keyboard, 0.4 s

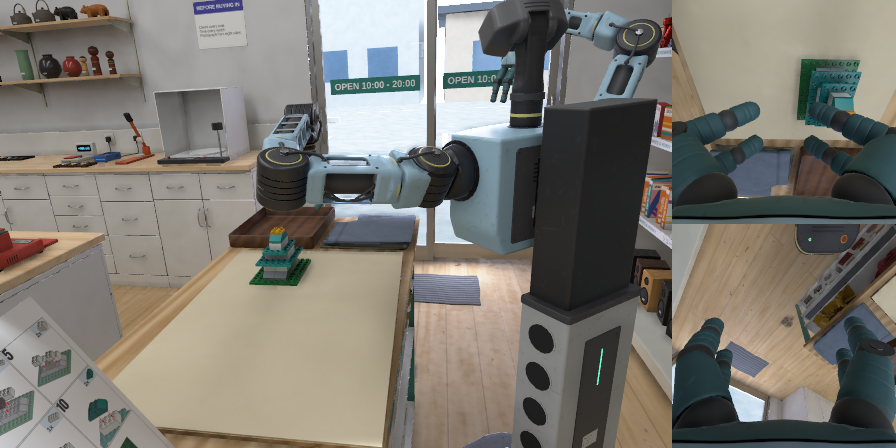R 511 92 1365, 0 100 0, -89 0 -46, 112, tips 19 -66 131, 19 66 131, -19 66 131, -19 -66 131. L -86 314 1082, 0 100 0, -99 0 17, 39, tips 19 28 112, 19 -28 112, -19 -28 112, -19 27 112. Base. Camera 518, -2 31 95, 100 6 0

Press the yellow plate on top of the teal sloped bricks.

esc
